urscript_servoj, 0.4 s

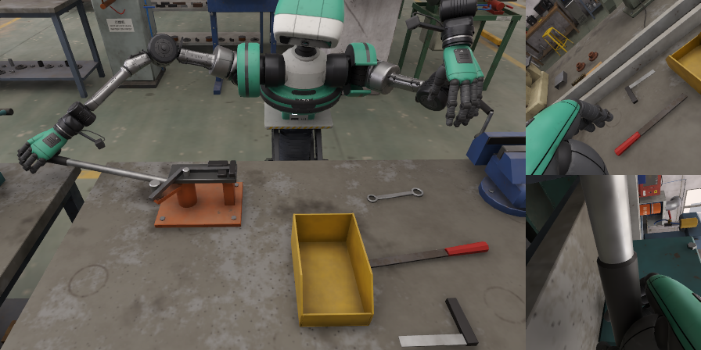R joints -11 117 -33 60 -112 3 -151, 425 -872 54, -4 -71 -71, 97 -21 15, 24, tips 15 26 124, 21 65 125, 4 64 125, -12 65 122, -28 67 109. L joints 104 39 -34 86 57 -115 26, 564 267 327, 1 0 -100, -100 -1 -1, 96, tips 15 12 123, 21 -106 124, 4 -106 125, -13 -107 122, -28 -104 102. Torso joints 162. Camera 1270 -164 707, -77 1 -64, 1 100 0
servoj([-0.1834, 2.0359, -0.5714, 1.0461, -1.9509, 0.0529, -2.6318]) # right
rq_move(193) # right
set_thumb([0.015, 0.026, 0.124]) # right
set_index([0.021, 0.065, 0.125]) # right
set_middle([0.004, 0.064, 0.125]) # right
set_ring([-0.012, 0.065, 0.122]) # right
set_little([-0.028, 0.067, 0.109]) # right
servoj([1.8206, 0.6725, -0.5982, 1.4972, 0.9906, -2.0101, 0.4552]) # left
rq_move(0) # left
set_thumb([0.015, 0.012, 0.123]) # left
set_index([0.021, -0.106, 0.124]) # left
set_middle([0.004, -0.106, 0.125]) # left
set_ring([-0.013, -0.107, 0.122]) # left
set_little([-0.028, -0.104, 0.102]) # left
set_torso([0.162])

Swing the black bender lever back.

servoj([-0.3493, 2.0984, -0.5032, 1.0056, -1.8521, 0.0718, -2.6137]) # right
rq_move(232) # right
set_thumb([0.018, 0.054, 0.117]) # right
